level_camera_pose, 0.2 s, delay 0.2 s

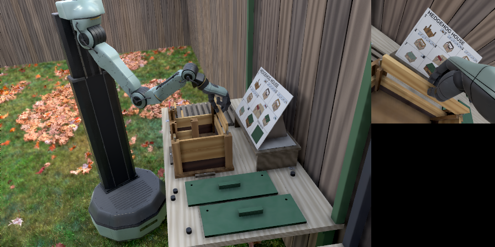R 116 664 1304, 7 100 -1, 99 -7 8, 6, tips 19 44 149, 31 69 150, 8 69 149, -13 52 67. Base. Camera 897, -5 49 87, 100 9 0
R529666576507600499599493508006t500500500i500500500m500500500r500500500 B500500500

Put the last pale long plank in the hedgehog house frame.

R529670576507600501599493508000t504530487i497485494m499487493
